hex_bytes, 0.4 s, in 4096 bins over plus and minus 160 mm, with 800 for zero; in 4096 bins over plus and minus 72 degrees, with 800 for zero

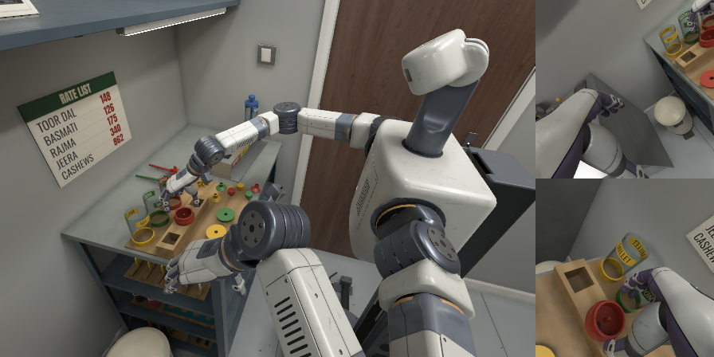R -242 627 642, 0 100 0, -96 0 -27, 73, tips 15 3 124, 24 91 125, 6 90 126, -10 41 66, -22 39 60. L -72 447 264, 0 100 0, 97 0 -24, 96, tips 15 12 123, 21 -106 124, 4 -106 125, -13 -107 122, -28 -104 102. Base. Camera 1589, 4 61 79, 100 -7 0

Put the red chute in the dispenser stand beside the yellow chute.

8247F293E8008008004D87FF8468007F97C78018007BE800800800800800800800800800800800800800000800800800800800800800800800800800800800800800800800800
